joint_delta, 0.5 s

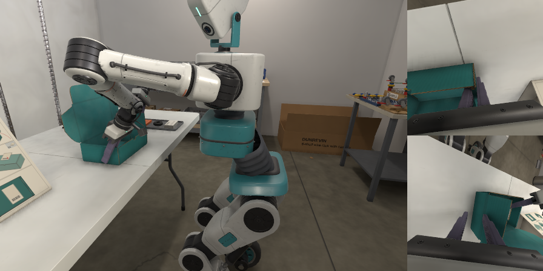R joints 75 49 -75 85 -72 75 -149, 519 -171 822, 0 54 -84, 0 84 54, 45. L joints 105 28 -124 116 -123 62 -79, 500 116 765, 50 0 -87, 0 100 0, 9. Torso joints 251. Base. Camera -34 842 1157, 19 -92 -33, -98 -21 2

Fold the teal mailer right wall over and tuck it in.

R509479511523503489550501 L500500501500499502505496
